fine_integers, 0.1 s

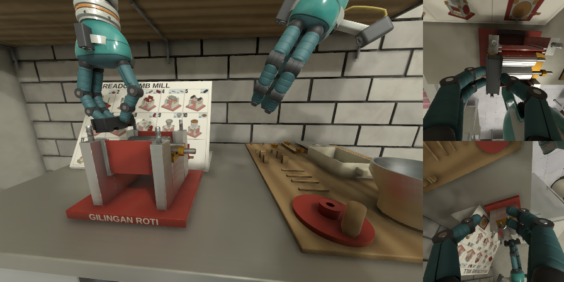R 393 -202 194, 28 32 -91, -73 68 1, 43, tips 0 -30 145, 12 30 147, -12 30 146. L 518 48 167, -5 -1 -100, -44 -90 3, 21, tips 0 19 145, 12 -19 146, -12 -19 147. Base. Head -20 14. Camera 196 -32 184, 91 -33 -24, -34 -94 0
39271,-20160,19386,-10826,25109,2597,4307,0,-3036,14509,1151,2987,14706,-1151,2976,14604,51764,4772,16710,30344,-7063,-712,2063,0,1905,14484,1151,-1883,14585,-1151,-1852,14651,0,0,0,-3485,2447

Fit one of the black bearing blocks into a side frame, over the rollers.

39280,-20106,19385,-10828,25114,2591,4295,0,-3002,14526,1152,2965,14731,-1151,2923,14597,51953,5216,16420,29183,-6970,-501,591,0,378,13909,1151,-833,14227,-1152,-557,14232,8,8,-3,-3485,2442
